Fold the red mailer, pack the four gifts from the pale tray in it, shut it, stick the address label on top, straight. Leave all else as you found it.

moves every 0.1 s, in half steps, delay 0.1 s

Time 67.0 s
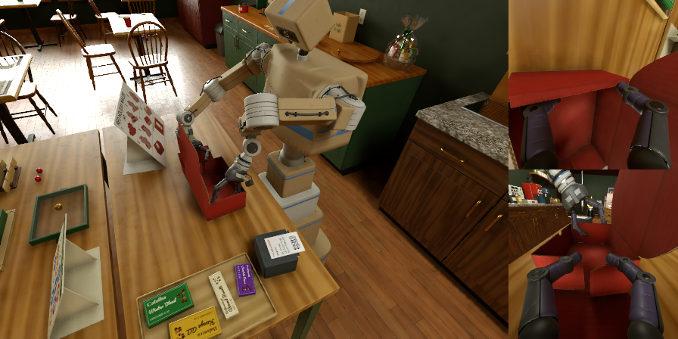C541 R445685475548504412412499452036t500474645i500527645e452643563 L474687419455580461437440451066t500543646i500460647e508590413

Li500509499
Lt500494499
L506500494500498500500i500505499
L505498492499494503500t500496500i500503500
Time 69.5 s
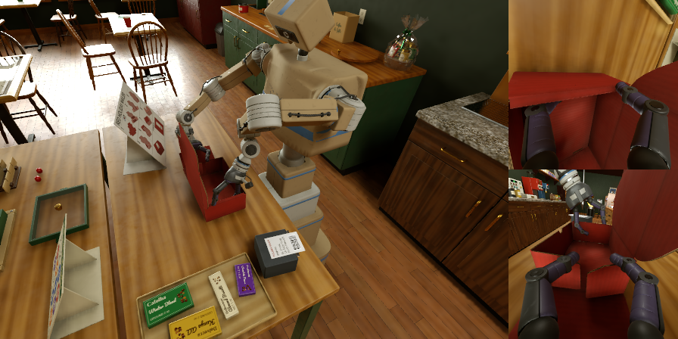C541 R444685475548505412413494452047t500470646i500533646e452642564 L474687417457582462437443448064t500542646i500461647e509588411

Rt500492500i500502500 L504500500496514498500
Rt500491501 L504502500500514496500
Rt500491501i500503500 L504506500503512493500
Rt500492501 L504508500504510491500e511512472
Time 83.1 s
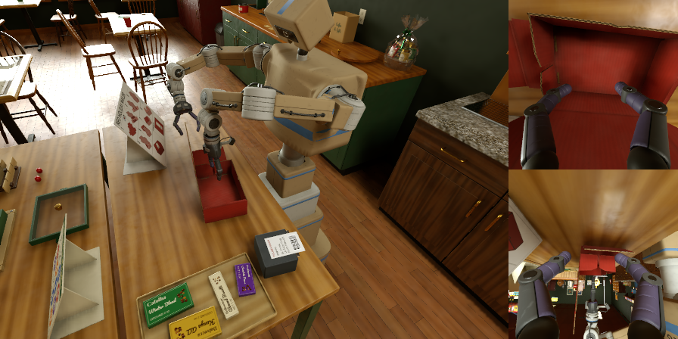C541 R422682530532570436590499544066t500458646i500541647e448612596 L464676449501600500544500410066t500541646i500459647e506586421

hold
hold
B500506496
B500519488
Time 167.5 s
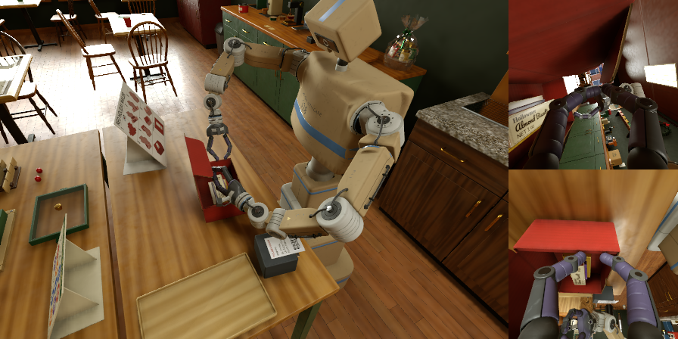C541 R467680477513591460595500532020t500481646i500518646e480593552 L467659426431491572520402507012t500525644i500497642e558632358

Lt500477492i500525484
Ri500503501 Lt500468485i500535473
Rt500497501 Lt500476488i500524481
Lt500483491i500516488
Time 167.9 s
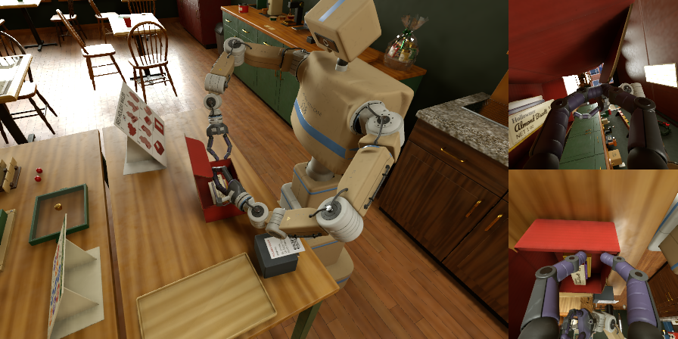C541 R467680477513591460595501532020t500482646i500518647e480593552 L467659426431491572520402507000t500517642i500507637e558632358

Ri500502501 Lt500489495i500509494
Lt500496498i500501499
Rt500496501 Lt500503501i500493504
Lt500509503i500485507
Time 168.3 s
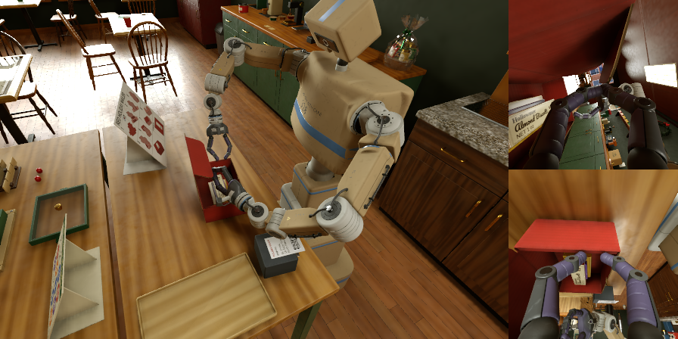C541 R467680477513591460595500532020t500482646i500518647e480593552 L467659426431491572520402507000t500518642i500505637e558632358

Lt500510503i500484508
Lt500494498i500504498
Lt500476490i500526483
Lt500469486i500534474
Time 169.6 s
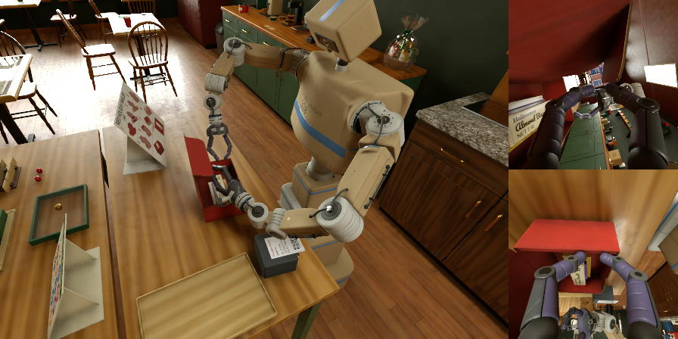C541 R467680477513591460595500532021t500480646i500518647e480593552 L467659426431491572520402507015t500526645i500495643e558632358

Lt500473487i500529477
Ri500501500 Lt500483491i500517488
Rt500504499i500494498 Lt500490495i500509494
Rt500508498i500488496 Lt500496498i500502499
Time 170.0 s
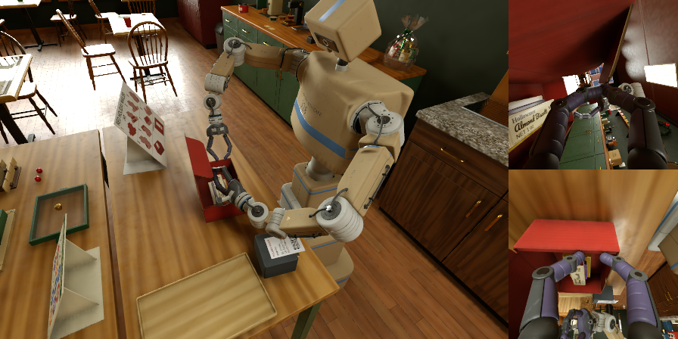C541 R467680477514591460595500532022t500479646i500518646e480593552 L467659426431491572520402507000t500516642i500506637e558632358

Rt500512496i500482493 Lt500503501i500494504
Rt500500501i500505502 Lt500509503i500485507
Lt500510503i500484508
Rt500492504 Lt500494498i500503498
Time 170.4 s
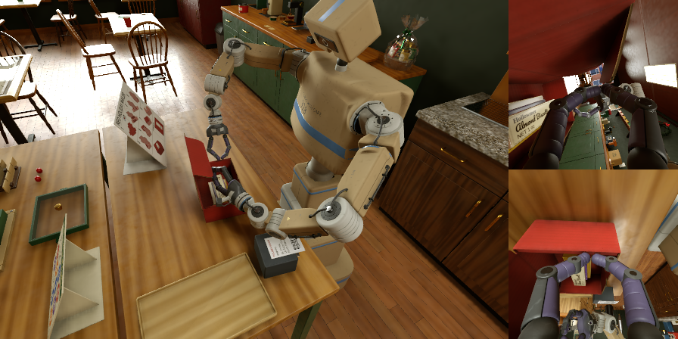C541 R467681477513591460595500532006t500487643i500509644e480593552 L467659426431491572520402507010t500524644i500498642e558632358

Rt500492503i500507502 Lt500477491i500525483
Rt500492503i500506502 Lt500469486i500534474
Ri500506502 Lt500478489i500523483
Rt500492502 Lt500485493i500514490
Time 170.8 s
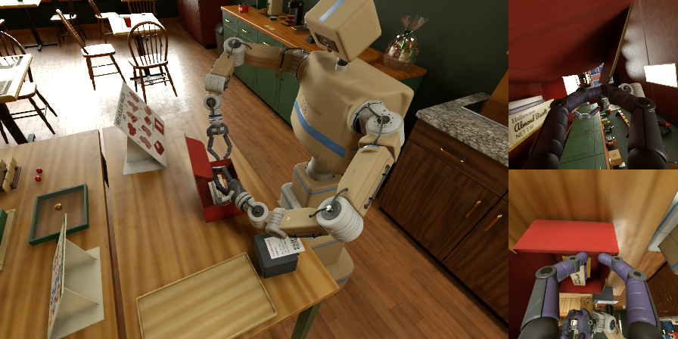C541 R467680478513591460595500532016t500484645i500516646e480593552 L467659426431491572520402507000t500516642i500506636e558632358

Rt500492502i500506501 Lt500491497i500507496
Lt500498499i500500501
Lt500505502i500491505
Lt500511503i500483508
Lt500506502i500488506
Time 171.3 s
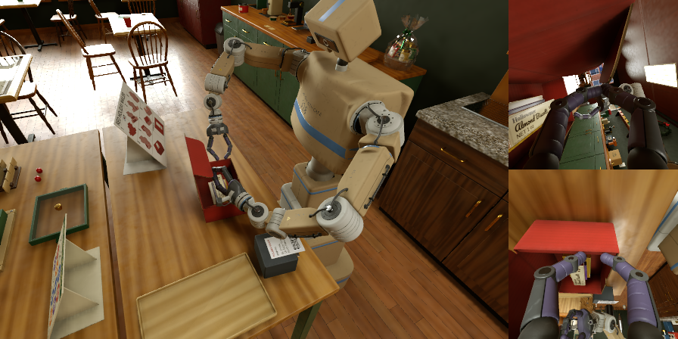C541 R467680478513591460595500532021t500482646i500519646e480593552 L467659426431491572520402507002t500521644i500502640e558632358

Lt500489496i500511494
Lt500473488i500531478
Ri500503502 Lt500471486i500532475
Lt500482491i500518486
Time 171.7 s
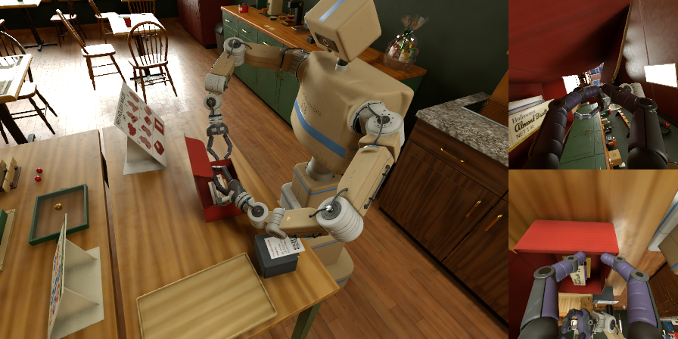C541 R467680478513591460595500532021t500481646i500519646e480593552 L467659426431491572520402507000t500517642i500506637e558632358

Lt500488495i500510493
Rt500495502 Lt500495498i500503498
Ri500502501 Lt500502501i500495503
Rt500496502 Lt500508503i500487507
Lt500510503i500483508
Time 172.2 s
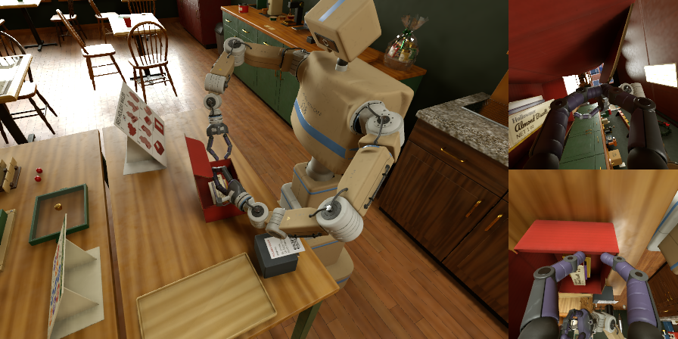C541 R467680478513591460595500532022t500480646i500519647e480593552 L467659426431491572520402507000t500519643i500504638e558632358

Ri500502501 Lt500498499i500499500
Rt500496501 Lt500480492i500521486
Lt500469486i500535474
Rt500497501i500501501 Lt500476488i500526480
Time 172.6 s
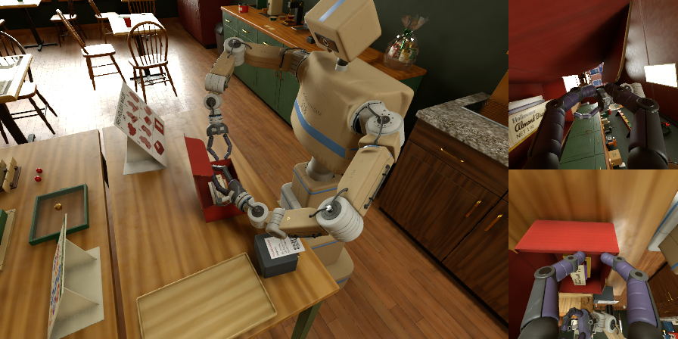C541 R467680478513591460595500532022t500480647i500519647e480593552 L467659426431491572520402507000t500517642i500505637e558632358

Lt500485493i500514490
Lt500492497i500507496
Lt500498500i500499501
Rt500498501 Lt500505502i500491505
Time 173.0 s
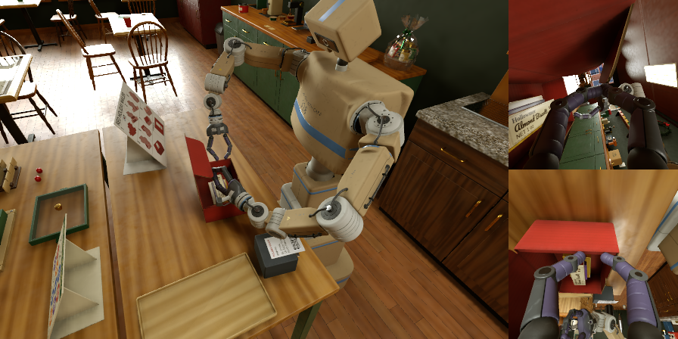C541 R467680478513591460595500532022t500480647i500519647e480593552 L467659426431491572520402507000t500517643i500506637e558632358

Lt500511503i500483508
Ri500501500 Lt500504501i500492504
Lt500487495i500514492
Rt500499500i500500501 Lt500471487i500532476
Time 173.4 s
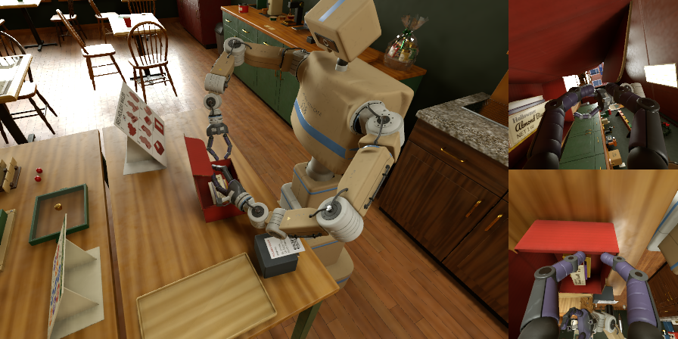C541 R467680478513591460595500532022t500481647i500519647e480593552 L467659426431491572520402507009t500523644i500498641e558632358

Ri500499500 Lt500473487i500529478
Lt500482491i500517487
Lt500489495i500510494
Lt500496498i500502499
Lt500502501i500494503
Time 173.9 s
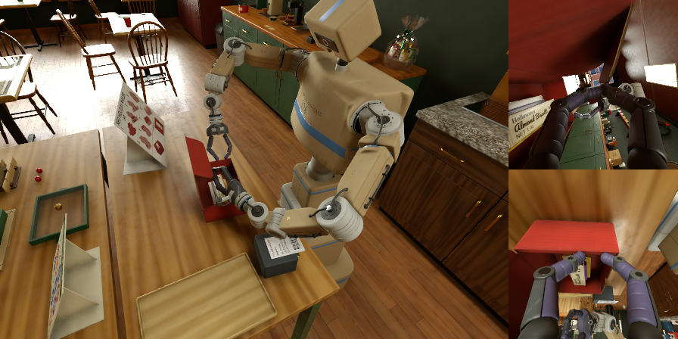C541 R467680478513591460595500532022t500480646i500519647e480593552 L467659426431491572520402507000t500517642i500506637e558632358

Rt500500501 Lt500509503i500486507
Rt500501500i500499500 Lt500510503i500484508
Lt500496498i500501499
Lt500479491i500524484
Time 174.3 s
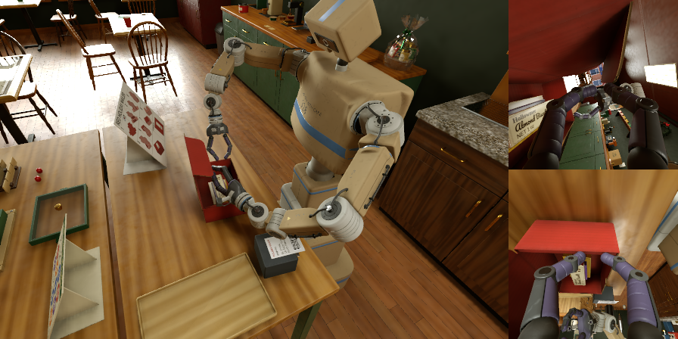C541 R467680478513591460595500532022t500481646i500519647e480593552 L467659426431491572520402507017t500527645i500493644e558632358

Ri500498500 Lt500470486i500534474
Lt500477489i500524482
Lt500486494i500513491
Lt500492497i500506497
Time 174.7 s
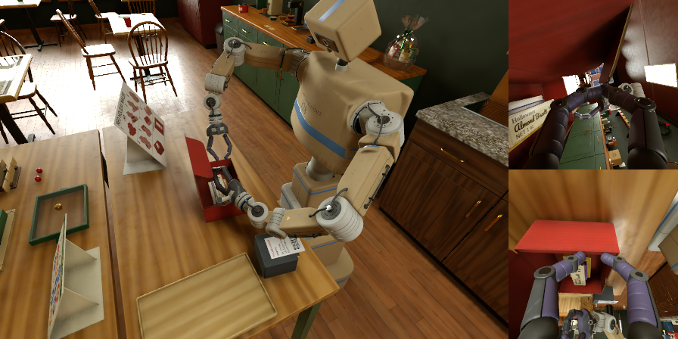C541 R467680478513591460595500532022t500481646i500519647e480593552 L467659426431491572520402507000t500516642i500506637e558632358

Lt500499500i500499501
Rt500501500i500497500 Lt500506502i500490505
Lt500511503i500483508
Lt500505502i500491505
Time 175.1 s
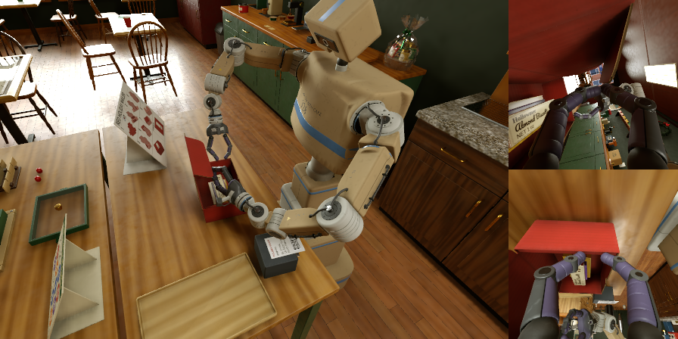C541 R467680478513591460595500532022t500481646i500519647e480593552 L467659426431491572520402507009t500524644i500498641e558632358

Lt500487495i500513492
Rt500502500 Lt500472488i500532477
Lt500472487i500531477
Lt500482492i500517488
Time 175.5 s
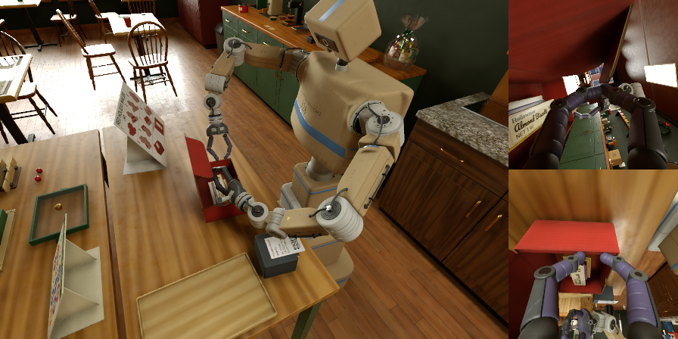C541 R467680478513591460595500532020t500481646i500518647e480593552 L467659426431491572520402507000t500516642i500506637e558632358

Rt500502499 Lt500489495i500510494
Lt500496498i500502499
Lt500502501i500495503
Lt500509503i500486507
Lt500510503i500484508
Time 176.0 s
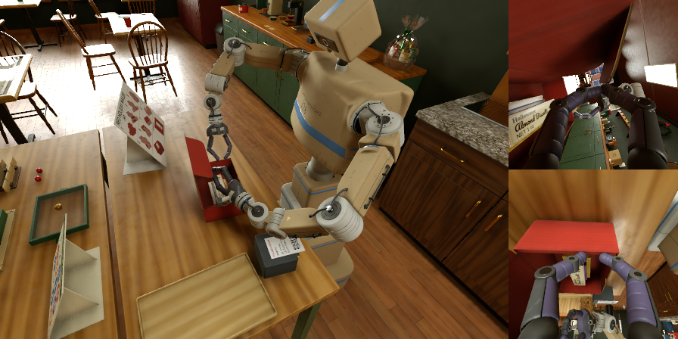C541 R467680478514591460595500532018t500483645i500517646e480593552 L467659426431491572520402507003t500521644i500501640e558632358

Lt500495498i500503498
Rt500499500i500500501 Lt500477490i500525483
Lt500470486i500534474
Rt500499501i500501501 Lt500478489i500522483
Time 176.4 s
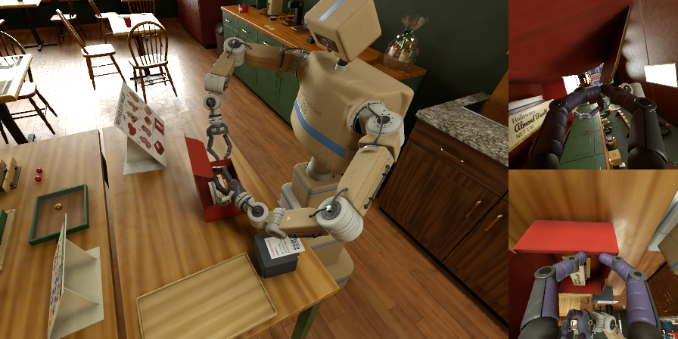C541 R467680478514591460595500532018t500482645i500516646e480593552 L467659426431491572520402507000t500517642i500506637e558632358

Lt500486494i500514491
R502500499t500497501i500504501 L504496500501500497500t500490496i500508495
R498482501496500500500t500496501i500504501 L519478504508498479500t500493498i500502498
R493456507492502498500t500495501i500505501 L541456512516494454500t500500501i500487505
R481450519482506497500t500498500i500503500 L554442518521494439500t500506504i500474509
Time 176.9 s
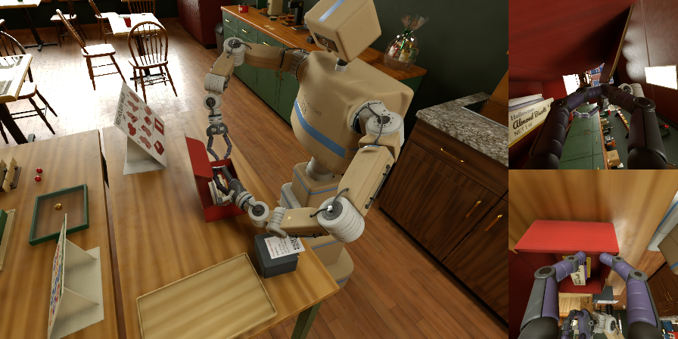C541 R466678478514590459595500532023t500480646i500519647e480592554 L469657427429495570510401503000t500516642i500505637e562627353

R467462530471510495500i500500499 L556442517521498437500t500507504i500474509
R457474537465512494500t500501499 L545450504520502435500
R452478540464514492500t500501500 L534458483522504434500t500501501i500493502
R454480536464514492500 L521472451523504436500i500498500e527430478
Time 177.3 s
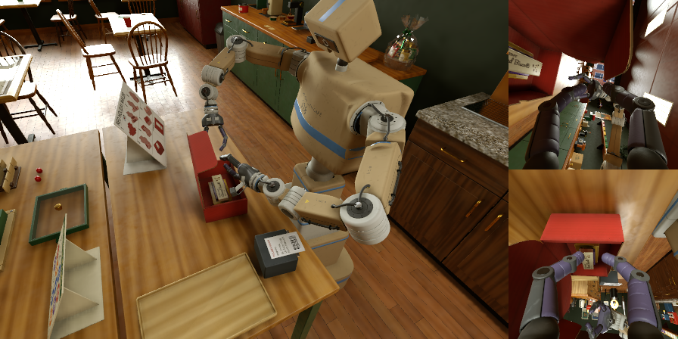C541 R459671483513579441597502524024t500479646i500520646e483596569 L479647428430517570465407488027t500523646i500479647e569612345

R454478536462514493500 L511486420525506435500
R456478535462512493500 L503496404526506436500t500499500i500501500
R454476536462514493500 L499498398527506435500
R452476533463514495500 L488506399529498437500
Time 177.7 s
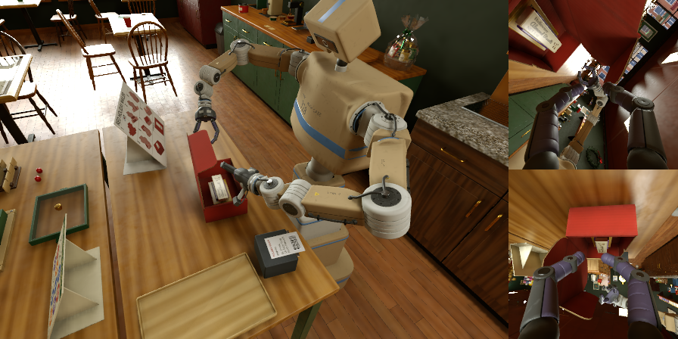C541 R449666490511561421599502515024t500479646i500520646e487604579 L481645412444533576428436475027t500522647i500479647e574604342

R451474527465512494500 L473516401530490438500
R450470508473508496500 L456532405529480441500t500499500i500501500
R452466488485506498500 L443542411527472445500
R458466475 L446540434521472456500
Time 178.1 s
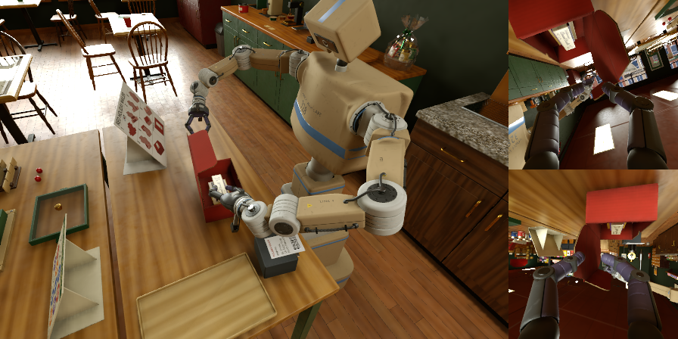C541 R438660493506543410600500507024t500479646i500520646e487609578 L475650392452538579412478457025t500521647i500480647e566606346

R471472473497502499500 L457526470514478470500
R485480484 L476512492506488484500
R497490495 L493504500501494494500
hold
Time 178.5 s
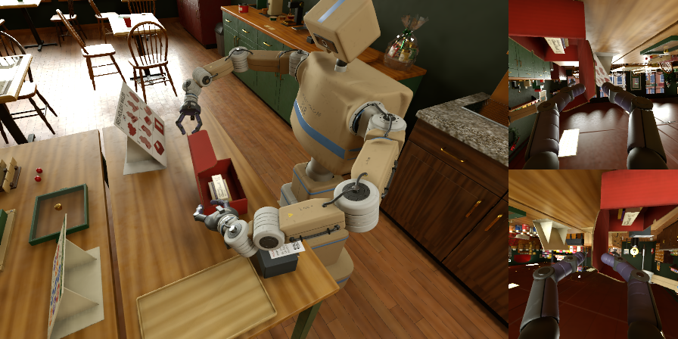C541 R432656489506541409600500506024t500479646i500520646e485608573 L467656386450541576416500445024t500521646i500480647e560608349

hold
hold
hold
L501496502
L501494502
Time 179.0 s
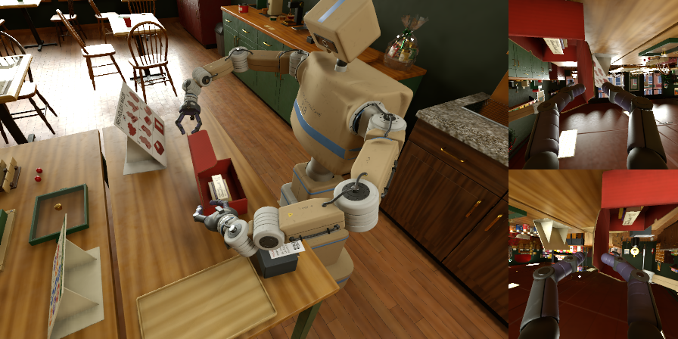C541 R432656489506541409600500506024t500479646i500520646e485608573 L467656386449541576417499445024t500521646i500480647e560608349

hold
L501496502
hold
hold
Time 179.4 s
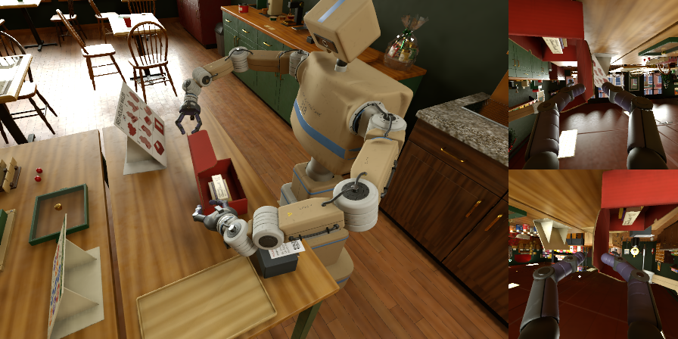C541 R432656489506541409600500506024t500479646i500520646e485608573 L466656386449541576417499445024t500521646i500480647e560608349

R501498490500494500500 L494500506502506499500
R498498478500490500500 L487500513502512499500
R501498468500492500500 L486498523
R512498466 L490496533
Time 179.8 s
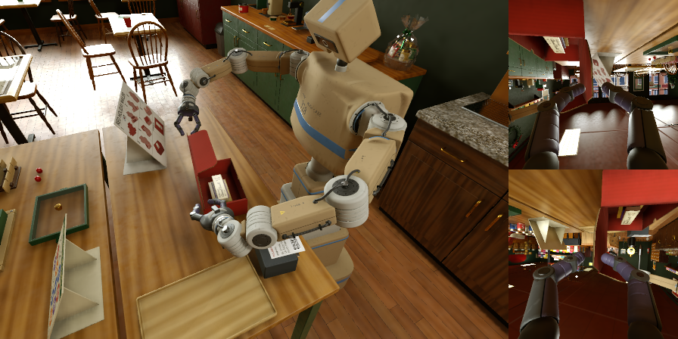C541 R432656485510541409599500511024t500479646i500520646e483608567 L464656388454541579414500449024t500521646i500480647e554608353

R518496469 L495496537
R516496473 L497496533
R508498483 L498496520
R505498492
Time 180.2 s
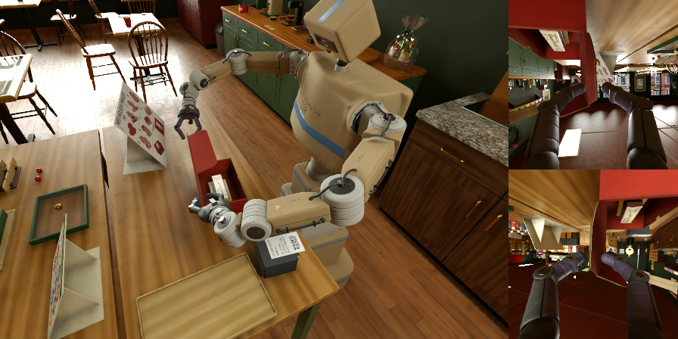C541 R434656479510541409599500511024t500479646i500520646e482609566 L463656394454541579414500449024t500521646i500480647e554609353

hold
hold
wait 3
R506496501
hold
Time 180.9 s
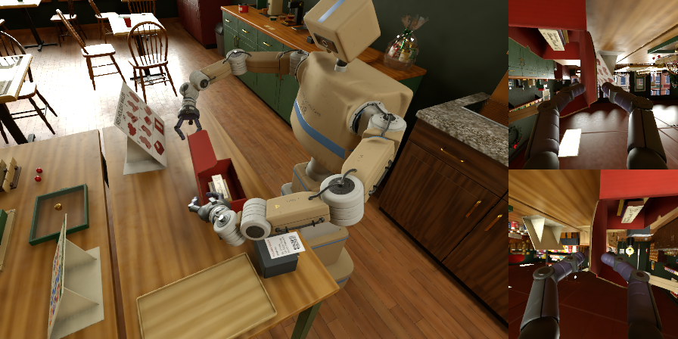C541 R434656479510541409599500511024t500479646i500520646e482609567 L462656394453541579414500449024t500521646i500480647e554609353

hold
hold
Rt500506500i500496501 Lt500494500i500505500
hold
Rt500506500i500495500 Lt500494500i500505500
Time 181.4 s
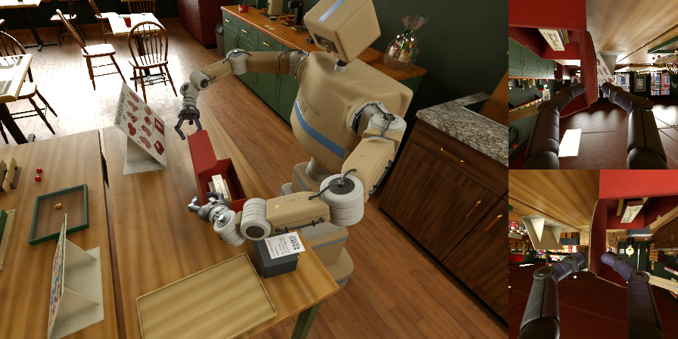C541 R434656479510541409599500511019t500482646i500518647e483609567 L462656394453541579414500449019t500518647i500482647e554609353

Rt500506500i500494500 Lt500494500i500505500
Rt500506500i500494500 Lt500494500i500505500
Rt500506500i500494500 Lt500494500i500506500
Rt500506500i500494500 Lt500494500i500506500
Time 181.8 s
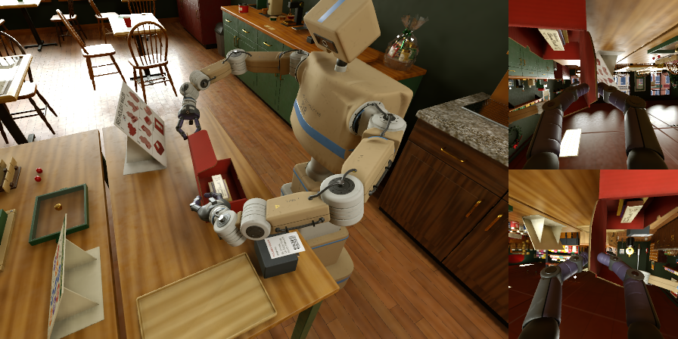C541 R434656479510541409599500511006t500490646i500512647e483609567 L462656394453541579414500449006t500510647i500488647e554609353

Ri500494500 Li500506500
R518498503500506500500t500502499i500497499 L517498508500494500500t500497498i500504498
R545500507500520500500t500506496i500490495e526504567 L542500521500480500500t500492495i500511494
R569502504500536500500t500511494i500484492e543510594 L559502536500466500500t500487493i500517491
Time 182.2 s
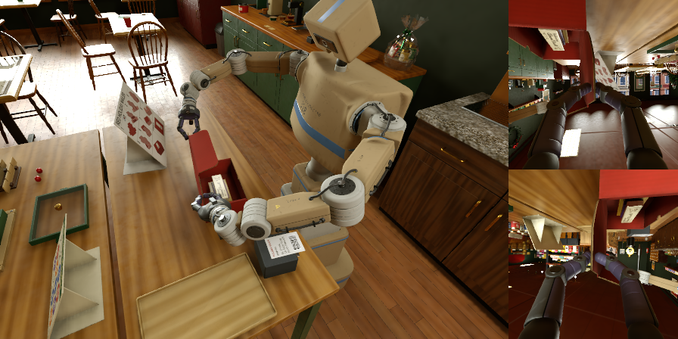C541 R436656480507541409600500508000t500492647i500509647e485609574 L464656395451541577416500446000t500508647i500491647e560609349

R579502494498548501500t500515493i500482491e548516586 L561502551500454500500t500486493i500518491
R580504480498556501500e540524560 L552504567500444500500t500487494e566520477
R579508464498562501500t500513494i500484492 L540508579501438502500e529524493
R572512457498566501500i500483491 L532512579501434502500e490540511
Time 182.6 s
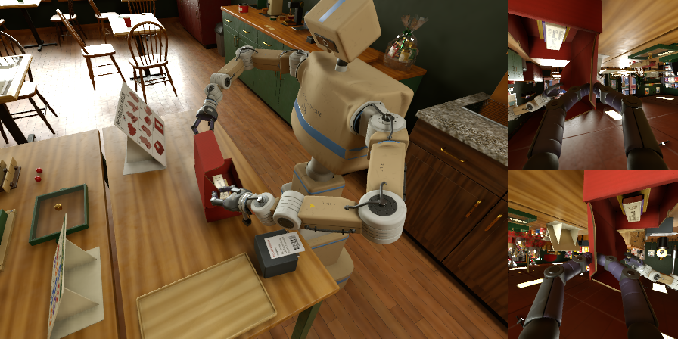C541 R450657478475541412596501473000t500494646i500508647e494613588 L475657404427542555440500420000t500506645i500492646e575613343

R564516455497566499500i500481490 L522516576503434501500t500489495e454564532
R555526467499550498500 L524524560503450501500e452574540
R555542489499526498500 L536540541502474499500
R550554504 L541552524i500521489
